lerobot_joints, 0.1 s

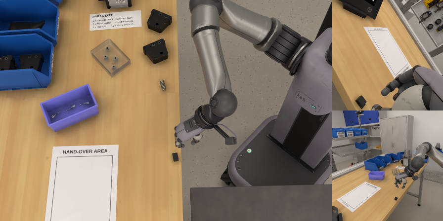R joints 142 47 54 116 85 81 -87, 486 -160 127, 0 0 -100, 85 -52 0, 9, tips 13 24 103, 13 55 104, 5 36 62, -9 34 55. Torso joints 754. Camera 823 156 1278, -29 -34 -90, -70 72 -5
{"j1.pos": 141.9, "j2.pos": 46.5, "j3.pos": 53.9, "j4.pos": 115.7, "j5.pos": 85.1, "j6.pos": 81.4, "j7.pos": -87.3, "grip.pos": 11, "thumb_x.pos": 13.2, "thumb_y.pos": 23.9, "thumb_z.pos": 103.1, "index_x.pos": 13.5, "index_y.pos": 54.6, "index_z.pos": 103.9, "middle_x.pos": 5.3, "middle_y.pos": 36.3, "middle_z.pos": 61.9, "ring_x.pos": -8.6, "ring_y.pos": 34.0, "ring_z.pos": 54.7, "t1.pos": 754.4}

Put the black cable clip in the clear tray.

{"j1.pos": 139.2, "j2.pos": 47.8, "j3.pos": 49.9, "j4.pos": 115.0, "j5.pos": 80.6, "j6.pos": 80.3, "j7.pos": -82.8, "grip.pos": 23, "thumb_x.pos": 12.0, "thumb_y.pos": 17.8, "thumb_z.pos": 104.0, "index_x.pos": 12.5, "index_y.pos": 61.2, "index_z.pos": 105.1, "middle_x.pos": 5.3, "middle_y.pos": 36.2, "middle_z.pos": 63.0, "ring_x.pos": -8.6, "ring_y.pos": 34.1, "ring_z.pos": 55.8, "t1.pos": 754.5}
